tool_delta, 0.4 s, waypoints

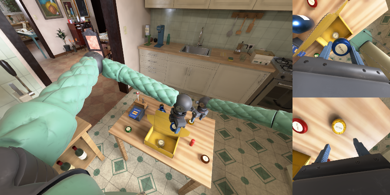R 430 768 557, -1 100 0, 96 1 29, 73. L 171 573 363, 0 100 0, 13 0 -99, 55. Base. Camera 1623, 0 67 74, 100 0 0

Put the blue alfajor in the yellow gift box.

R536501546499501500500 L493503655499500510498 B500500500
